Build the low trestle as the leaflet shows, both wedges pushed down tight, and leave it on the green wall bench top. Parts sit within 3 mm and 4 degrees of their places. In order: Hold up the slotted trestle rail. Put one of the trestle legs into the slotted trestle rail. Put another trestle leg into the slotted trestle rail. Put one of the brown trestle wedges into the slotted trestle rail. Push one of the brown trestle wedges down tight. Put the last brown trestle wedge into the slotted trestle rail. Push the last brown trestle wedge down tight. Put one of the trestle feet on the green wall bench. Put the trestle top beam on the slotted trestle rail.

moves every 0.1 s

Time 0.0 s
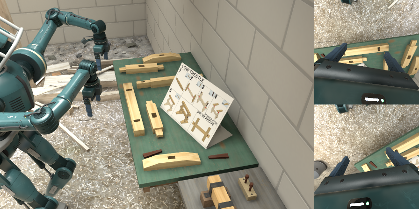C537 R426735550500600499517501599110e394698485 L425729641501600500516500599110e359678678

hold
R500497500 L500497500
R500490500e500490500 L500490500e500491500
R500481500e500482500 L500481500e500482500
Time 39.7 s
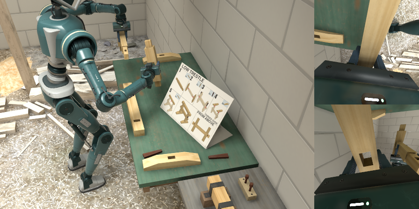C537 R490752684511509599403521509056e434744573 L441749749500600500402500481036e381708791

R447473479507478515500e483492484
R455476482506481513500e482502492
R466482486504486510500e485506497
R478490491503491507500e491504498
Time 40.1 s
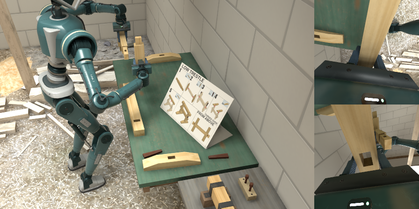C537 R471743676484501599401503484056e427743568 L441749749500600500402500481036e381708791

R490495496e497501499
hold
hold
hold
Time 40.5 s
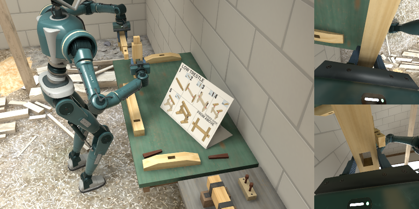C537 R469742675481499598402500481056e426743568 L441749749500600500402500481036e381708791

R490501503
R480501506499500500500
R472501508
R470501508
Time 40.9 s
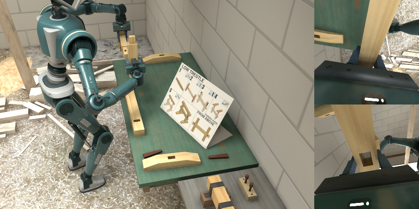C537 R461742678481500598402500481056e423743567 L441749749500600500402500481036e381708791

R472502509500500500500
R477501510e496497497
R485500510499499499500e502498499
R492500509e505500502
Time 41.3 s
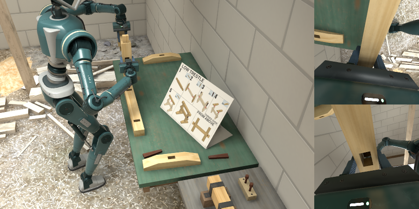C537 R453743682480501598402501480056e421743566 L441749749500600500402500481036e381708791

R497500508500500500500e505502503
R498500507
R499499504
hold
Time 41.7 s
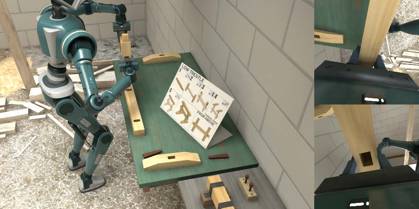C537 R452743685481501598402500481056e423743567 L441749749500600500402500481036e381708791

hold
hold
R497500511
R495500522
R493499530
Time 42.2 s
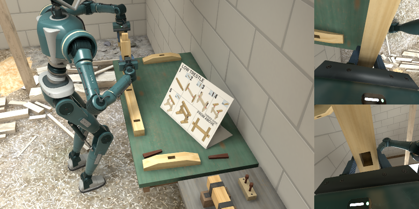C537 R451743689481501598402500481056e425745569 L441749749500600500402500481036e381708791

R493499533
R492500533 L500498500501499500500
R493500530500499500500e522507521 L500498500
R494500524
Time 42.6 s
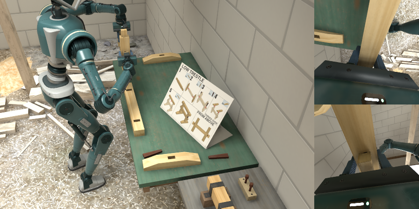C537 R449743702481501598402500481056e434749578 L441749749500600500402500481036e381708791

R495499517
hold
R497499504
hold
hold
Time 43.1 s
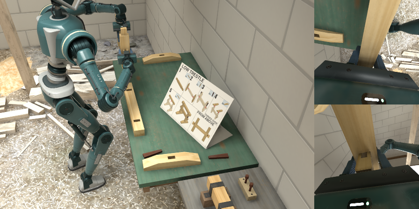C537 R448743706482500598402501482056e437750581 L441749750500600500402500480036e380708791

R497500502499499500529
hold
hold
hold
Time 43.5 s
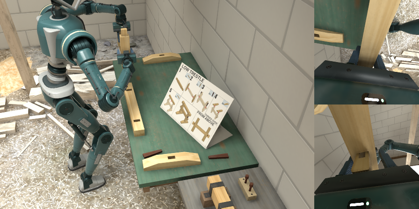C537 R448743707481501598402500481074e437750581 L441750749500600501402500480036e381708791

hold
hold
R500500498
R504500485500500500500
